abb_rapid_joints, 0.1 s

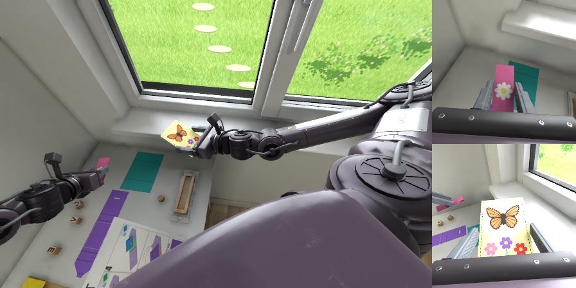R joints 69 79 -109 134 14 -24 -113, 479 -133 1012, 77 50 -39, 54 -84 -1, 90. L joints 57 67 -78 116 -26 -28 -92, 553 177 955, 67 -31 -67, -42 -91 0, 36. Torso joints 772. Base. Camera 119 -36 1474, 51 -30 -81, -50 -86 0
T_ROB_R: MoveAbsJ [68.8,78.8,-108.8,133.5,14.4,-23.7,-112.5], vmax, fine, tool0;
T_ROB_R: g_MoveTo 89.7;
T_ROB_L: MoveAbsJ [56.6,67.4,-78.2,116.5,-25.6,-28.3,-91.6], vmax, fine, tool0;
T_ROB_L: g_MoveTo 35.7;
Set_torso [772.3];
Set_base [0.0,0.0,0.0];

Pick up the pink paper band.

T_ROB_R: MoveAbsJ [61.4,83.4,-113.6,132.3,29.3,-8.9,-123.1], vmax, fine, tool0;
T_ROB_R: g_MoveTo 89.0;
T_ROB_L: MoveAbsJ [56.6,67.4,-78.2,116.4,-25.5,-28.2,-91.6], vmax, fine, tool0;
T_ROB_L: g_MoveTo 34.0;
Set_base [0.1,-0.1,0.0];
